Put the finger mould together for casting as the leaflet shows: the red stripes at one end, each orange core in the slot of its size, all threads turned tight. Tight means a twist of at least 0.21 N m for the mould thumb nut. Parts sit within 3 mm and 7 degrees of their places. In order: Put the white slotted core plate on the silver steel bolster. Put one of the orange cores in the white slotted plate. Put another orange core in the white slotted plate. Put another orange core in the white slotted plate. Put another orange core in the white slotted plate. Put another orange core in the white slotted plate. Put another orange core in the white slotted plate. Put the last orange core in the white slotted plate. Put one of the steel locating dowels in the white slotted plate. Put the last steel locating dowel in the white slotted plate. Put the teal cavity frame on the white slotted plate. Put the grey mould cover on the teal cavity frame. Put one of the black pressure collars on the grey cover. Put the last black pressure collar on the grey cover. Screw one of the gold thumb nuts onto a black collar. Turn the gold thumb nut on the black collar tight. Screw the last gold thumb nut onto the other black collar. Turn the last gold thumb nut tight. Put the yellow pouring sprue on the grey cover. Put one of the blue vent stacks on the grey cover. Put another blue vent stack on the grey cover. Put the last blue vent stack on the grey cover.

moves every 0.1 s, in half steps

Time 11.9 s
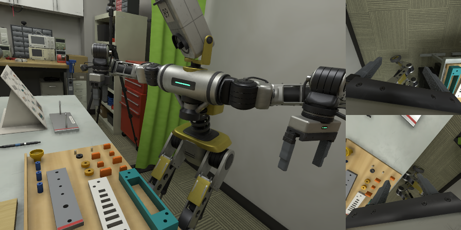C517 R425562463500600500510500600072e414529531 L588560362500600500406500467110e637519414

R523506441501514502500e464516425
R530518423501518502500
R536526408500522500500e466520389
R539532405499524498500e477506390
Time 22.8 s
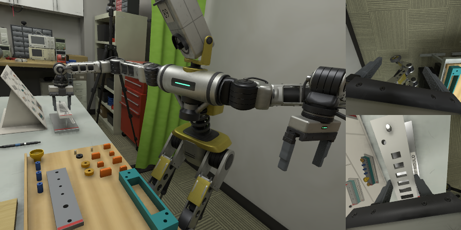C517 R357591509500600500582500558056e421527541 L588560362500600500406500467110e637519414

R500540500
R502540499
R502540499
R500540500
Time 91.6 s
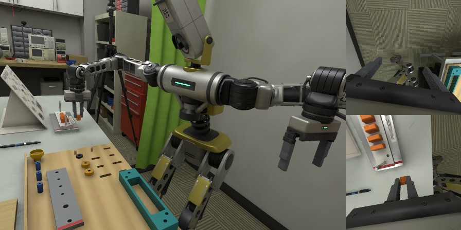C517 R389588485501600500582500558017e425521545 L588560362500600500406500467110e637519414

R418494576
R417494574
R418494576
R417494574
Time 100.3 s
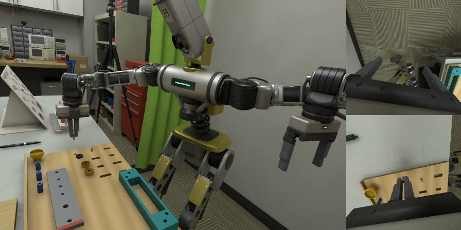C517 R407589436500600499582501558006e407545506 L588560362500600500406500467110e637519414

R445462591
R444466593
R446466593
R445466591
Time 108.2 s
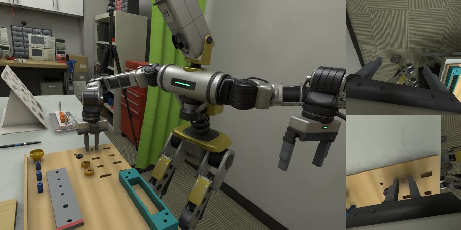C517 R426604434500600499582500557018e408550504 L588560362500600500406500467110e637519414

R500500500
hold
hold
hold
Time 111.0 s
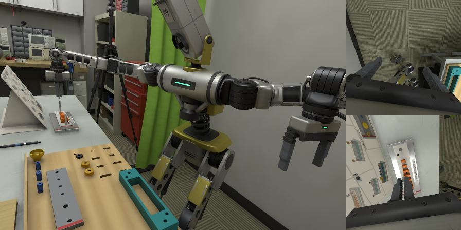C517 R349574517501600499582500557006e418528537 L588560362500600500406500467110e637519414

R447548553
R460564541
R472574527
R484576515
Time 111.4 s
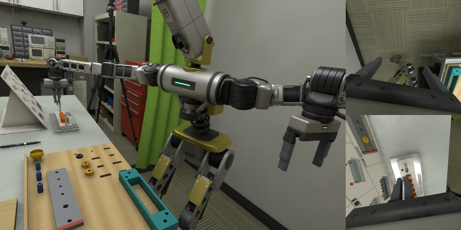C517 R342587525501600499582500557006e414533530 L588560362500600500406500467110e637519414

R492564507
R496544501
R499522498
R499508498
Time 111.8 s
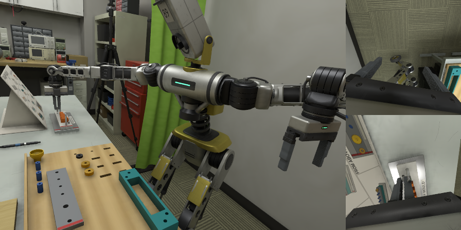C517 R341596525500600499582500558006e413536528 L588560362500600500406500467110e637519414

hold
hold
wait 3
R500502500
R500506500
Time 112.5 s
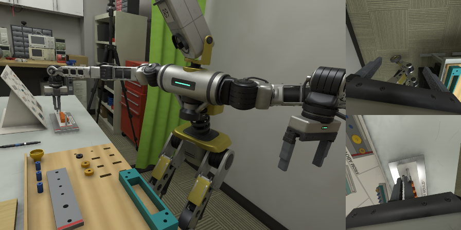C517 R341596525500600499582500557006e413536527 L588560362500600500406500467110e637519414

R500508500
R500510500
R500510500
R500510500
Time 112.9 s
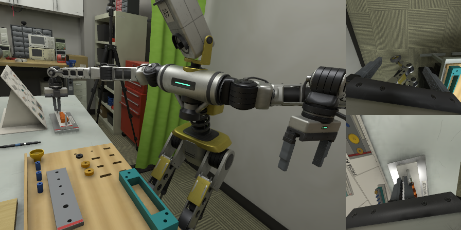C517 R341598525500600499582500557006e413537527 L588560362500600500406500467110e637519414

R500510500502500499500
R500510500
R500510500
R500510500
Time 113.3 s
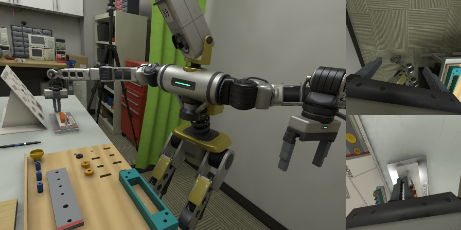C517 R341600525500600500582500557006e412538526 L588560362500600500406500467110e637519414

R500508500
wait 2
R500500500
hold
R500500500500500500512
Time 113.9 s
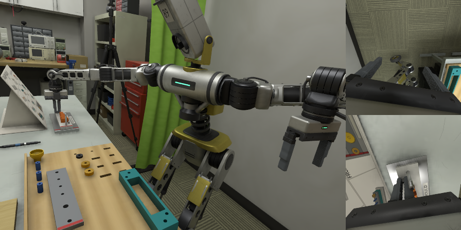C517 R341601525500600500582500557006e412538526 L588560362500600500406500467110e637519414

hold
hold
hold
R500490500
R500472500
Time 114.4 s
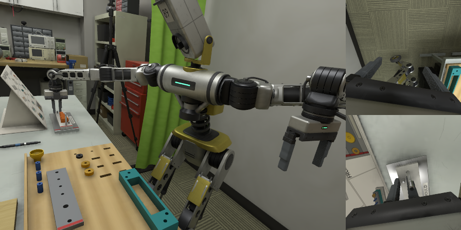C517 R341600525500600500582500558018e412538526 L588560362500600500406500467110e637519414

R507448494
R516426485
R530420468
R549432446
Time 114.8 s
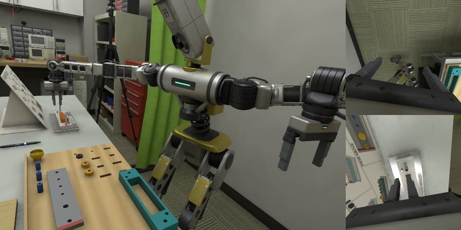C517 R344586522500600500582500557018e415532533 L588560362500600500406500467110e637519414

R565456431500500500540
R576480424500500500540
R579498421498500499539
R579504419
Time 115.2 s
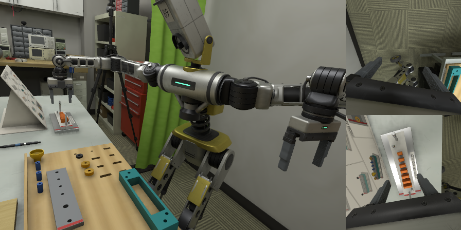C517 R359580506499600501582500558072e422524542 L588560362500600500406500467110e637519414

R578506417
R578506417
R578506417
R578506417
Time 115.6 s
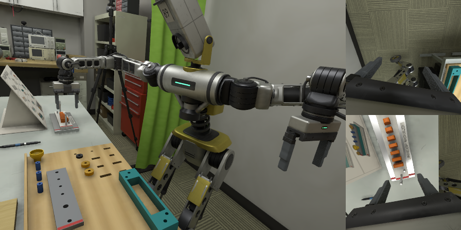C517 R376581489499600500582500558072e423522543 L588560362500600500406500467110e637519414

R578506417
R577506420
R577506420
R577506420
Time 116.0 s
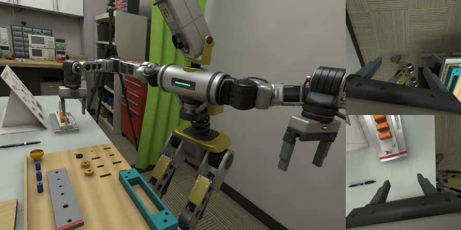C517 R392582472500600500582500557072e419527539 L588560362500600500406500467110e637519414

R577504420
R577504420e467550437
R577504420e468548424
R579506419e470548417
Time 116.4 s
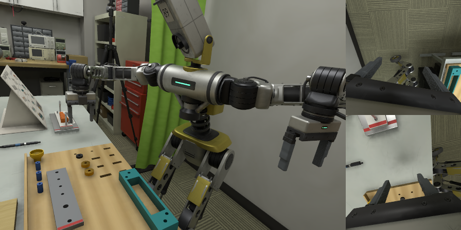C517 R408583454500600500582500558072e412538526 L588560362500600500406500467110e637518414

R579506419e474546410
R577506420
R577504420e485528396
R577504420e489510391
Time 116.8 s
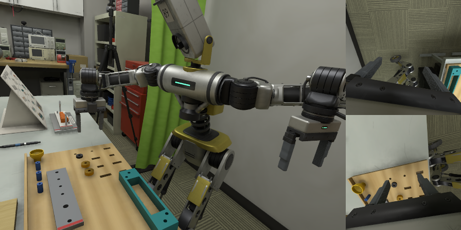C517 R425585437500600500582500558072e407547505 L588560362500600500406500467110e637519414

R577504420e492488392
R577506420e500488392
R577504420e509490393
R579504421e517486393
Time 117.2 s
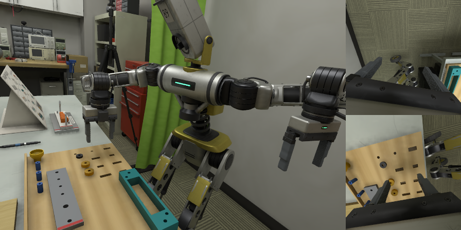C517 R441586420500600500582500557072e407545482 L588560362500600500406500467110e637519414

R579504421
R577506420
R577504420
R577504420
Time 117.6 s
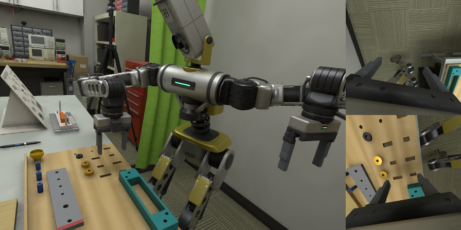C517 R458587403500600500582500557072e415544459 L588560362500600500406500467110e637519414

R577504420
R577504420
R577506421
R575508422
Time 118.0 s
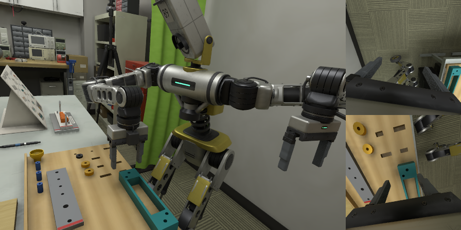C517 R474588385500600500582500557072e429543441 L588560362500600500406500467110e637519414

R570512426
R563520432
R549526446
R530530466
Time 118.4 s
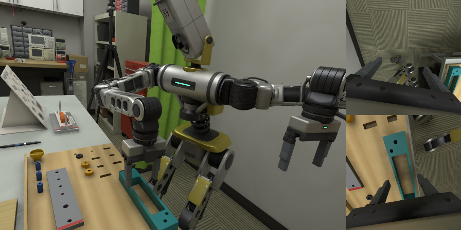C517 R488591371500600500582500557072e445543429 L588560362500600500406500467110e637519414

R514526483
hold
hold
hold
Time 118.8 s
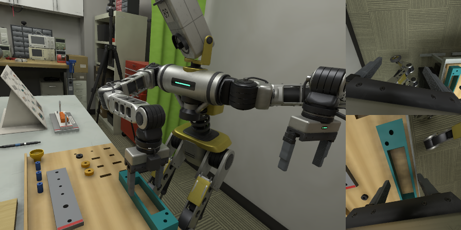C517 R489595369500600500582500558072e448544428 L588560362500600500406500467110e637519414

hold
hold
R500510500
R502522499
R500526500
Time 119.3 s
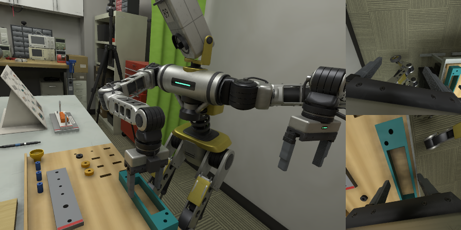C517 R489597369500600500582500557072e448545428 L588560362500600500406500467110e637519414

R500522500502500499500
R500516500
R502510499
R500504500
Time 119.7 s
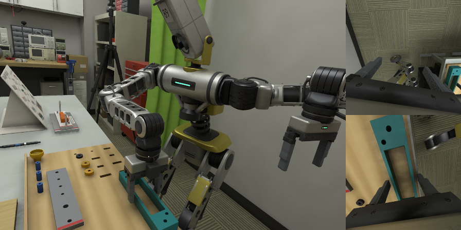C517 R490600369500600500582500557072e448547428 L588560362500600500406500467110e637519414

hold
R500500500500500500472
hold
hold
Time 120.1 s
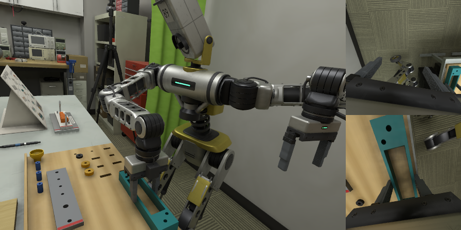C517 R490601369500600500582500557055e448547428 L588560362500600500406500467110e637519414

hold
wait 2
R490488509
R479476523
R458470543
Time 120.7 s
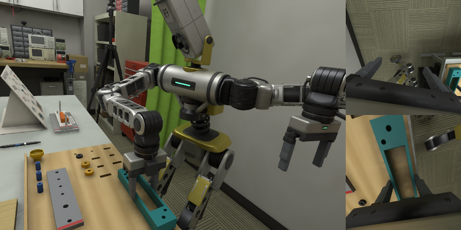C517 R488598371500600500582500558055e445546430 L588561362500600500406500467110e637519414

R439470563
R426474576
R421478581e419506571
R422480583
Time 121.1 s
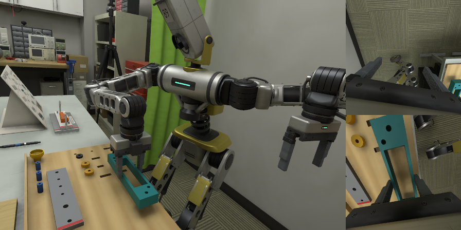C517 R473593386500600500582500558055e428546442 L588560362500600500406500467110e637519414

R420482584
R421482581
R421482581
R420482584
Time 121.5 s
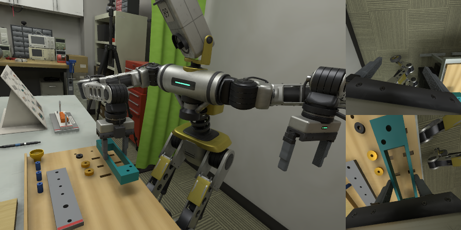C517 R457589404500600500582500558055e414545461 L588560362500600500406500467110e637519414

R420482584
R422482583
R421480581
R421482581
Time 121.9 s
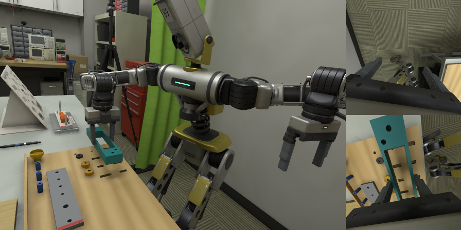C517 R440585421500600500582500558055e406542484 L588560362500600500406500467110e637519414

R422482583
R422482583
R421480581
R421480581
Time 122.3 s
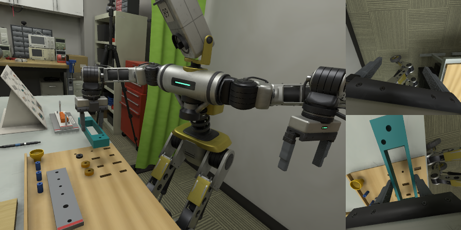C517 R424582439500600500582500558055e406537508 L588560362500600500406500467110e637519414

R421482581
R421482581
R421482581
R421482581
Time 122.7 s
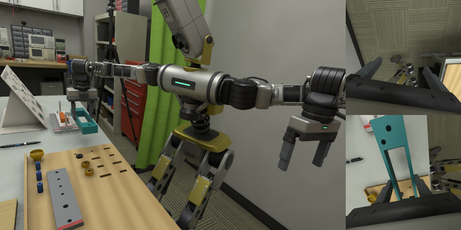C517 R407578456501600500582499558055e412531528 L588560362500600500406500467110e637519414

R421480581
R421480581
R424482582
R423482580
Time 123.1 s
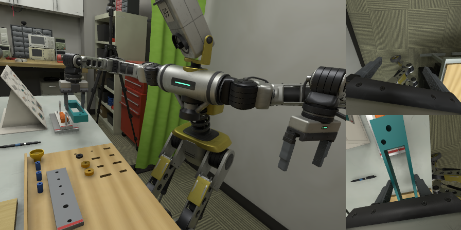C517 R390574474501600500582499558055e420527539 L588560362500600500406500467110e637519414

R423480580
R421480581
R423482580
R425488580
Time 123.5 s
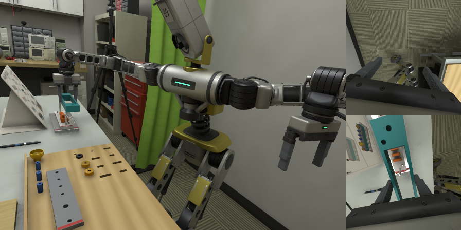C517 R374571491501600500582499558055e423525543 L588560362500600500406500467110e637519414

R426496576
R432512568
R444530558
R465538537
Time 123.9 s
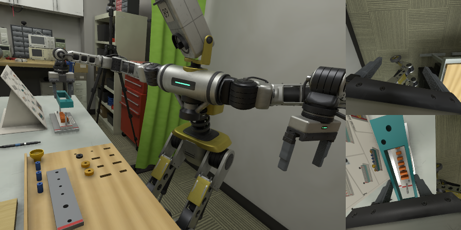C517 R360573506501600500582499558055e422525542 L588560362500600500406500467110e637519414

R484538515
R494524502
hold
hold
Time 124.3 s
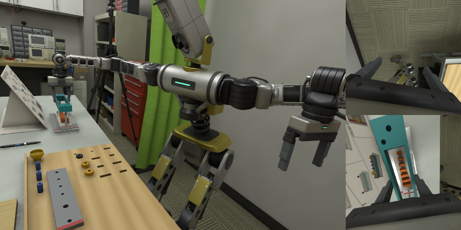C517 R358578508500600500582500558055e421526541 L588560362500600500406500467110e637519414

R502498499
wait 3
R500500500
R500504500
R500508500498500501500
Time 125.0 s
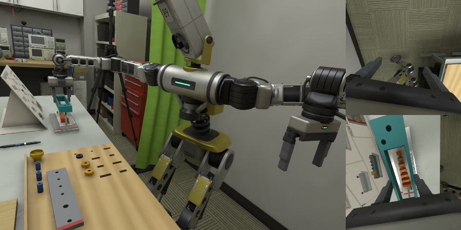C517 R358579508500600500582500558055e422526542 L588560362500600500406500467110e637519414

R500508500
R500508500
R500508500
R500508500
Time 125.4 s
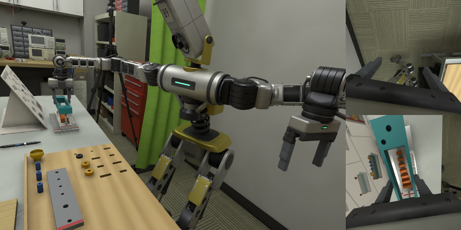C517 R358581508500600500582500558055e422525542 L588560362500600500406500467110e637519414

hold
hold
hold
R502512499
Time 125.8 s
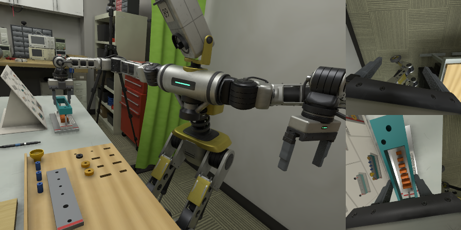C517 R358582508500600499582500558055e422526542 L588560362500600500406500467110e637519414

R502526499
R500538500
R500540500
R500540500
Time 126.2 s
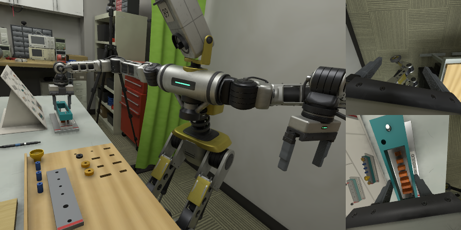C517 R358590508500600500582500558055e421526541 L588560362500600500406500467110e637519414

R500534500
R500526500
R500518500
R500514500
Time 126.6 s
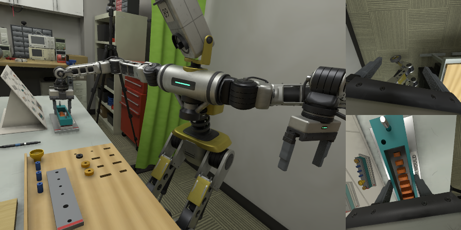C517 R358596508500600500582500558055e421527541 L588560362500600500406500467110e637519414

R500512500
hold
hold
hold
R500500500500500500511
